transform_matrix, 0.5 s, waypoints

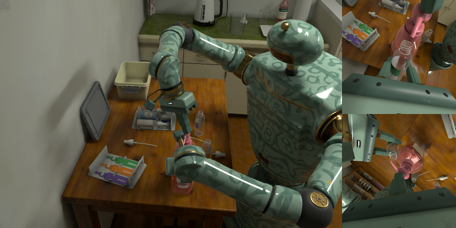R 519 -15 1016, -22 31 -92, 33 -87 -37, 0. L 559 44 918, -25 -59 -77, -92 39 0, 37. Base. Camera 884 604 1618, -36 -71 -60, -90 44 1
right matrix: 0.916 0.332 -0.224 0.519 0.390 -0.868 0.307 -0.015 -0.092 -0.369 -0.925 1.016; gripper: 0.000
left matrix: -0.301 -0.921 -0.246 0.559 -0.709 0.389 -0.588 0.044 0.638 -0.002 -0.770 0.918; gripper: 0.037
base: 0.000 0.000 0.000

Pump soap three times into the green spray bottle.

right matrix: 0.916 0.332 -0.226 0.519 0.390 -0.870 0.303 -0.016 -0.096 -0.366 -0.926 1.029
left matrix: -0.301 -0.921 -0.246 0.560 -0.709 0.389 -0.588 0.044 0.637 -0.002 -0.771 0.918; gripper: 0.032
